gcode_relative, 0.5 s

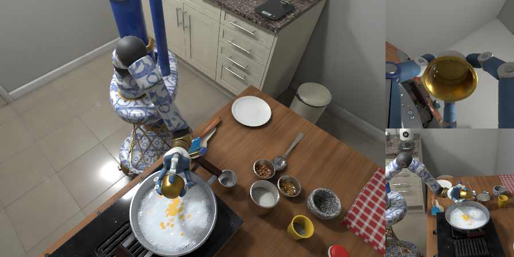R 656 254 331, 94 -6 34, -24 -82 51, 48, tips 0 -31 146, 28 17 146, -28 16 146. Camera 902 328 965, -58 -3 -82, -2 100 -2

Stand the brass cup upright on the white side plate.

G91 G1 X-68.7 Y44.6 Z-6.6 A4.2 B17.8 C0.2 S33.3
